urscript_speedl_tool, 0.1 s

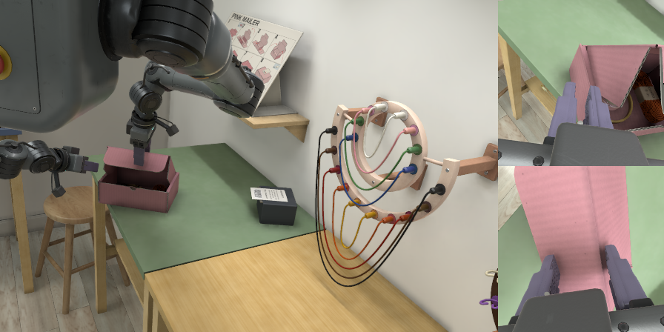R -252 547 1168, -9 96 28, 8 -27 96, 52. L -410 616 1185, 39 46 80, 92 -17 -36, 14. Base. Camera 722, 6 42 91, 99 -13 0

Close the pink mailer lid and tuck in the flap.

speedl(in_tool([0.000, 0.000, 0.000, 0.00, 0.00, 0.00]), a=5) # right
rq_move(113) # right
speedl(in_tool([-0.017, 0.030, 0.072, 0.00, 0.00, 0.00]), a=5) # left
rq_move(217) # left
set_base([0.000, 0.000, 0.00])
